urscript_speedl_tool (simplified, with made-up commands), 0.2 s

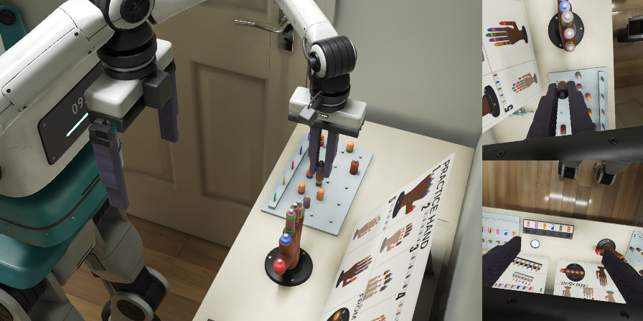R -134 617 617, 0 100 0, 40 0 92, 128. L 148 880 869, 0 100 0, -92 0 38, 16. Base. Camera 1094, 0 70 71, 100 1 0

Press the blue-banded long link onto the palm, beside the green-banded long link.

right: speedl(in_tool([0.000, 0.000, 0.000, 0.00, 0.00, 0.00]), a=5)
right: rq_move(0)
left: speedl(in_tool([0.209, 0.035, -0.071, 0.00, 0.00, 0.00]), a=5)
left: rq_move(254)
set_base([0.000, 0.000, 0.00])
